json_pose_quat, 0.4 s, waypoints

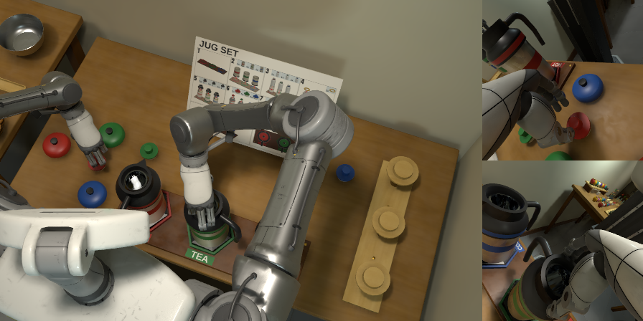R 376 -3 228, -1 0 -100, -87 -49 1, 79, tips 10 1 134, 26 96 135, 7 97 135, -11 43 71. L 424 394 78, 0 0 -100, 50 87 0, 38, tips 14 -24 134, 26 -78 135, 7 -78 136, -11 -44 71. Base. Camera -18 -285 1528, 38 18 -91, 42 -91 0
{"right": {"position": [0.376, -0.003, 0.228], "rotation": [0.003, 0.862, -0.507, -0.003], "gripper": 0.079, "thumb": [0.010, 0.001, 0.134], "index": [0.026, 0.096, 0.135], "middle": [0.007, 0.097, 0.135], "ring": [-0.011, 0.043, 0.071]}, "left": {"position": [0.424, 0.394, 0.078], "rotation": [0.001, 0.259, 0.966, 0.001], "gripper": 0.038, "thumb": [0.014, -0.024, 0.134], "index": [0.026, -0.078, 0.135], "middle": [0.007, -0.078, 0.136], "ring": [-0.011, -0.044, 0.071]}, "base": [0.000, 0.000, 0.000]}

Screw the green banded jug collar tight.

{"right": {"position": [0.376, -0.002, 0.227], "rotation": [0.004, 0.862, -0.507, -0.003], "gripper": 0.059, "thumb": [0.015, 0.057, 0.122], "index": [0.024, 0.068, 0.133], "middle": [0.006, 0.069, 0.129], "ring": [-0.011, 0.043, 0.066]}, "left": {"position": [0.425, 0.394, 0.078], "rotation": [0.000, 0.257, 0.966, 0.001], "index": [0.026, -0.077, 0.136]}}
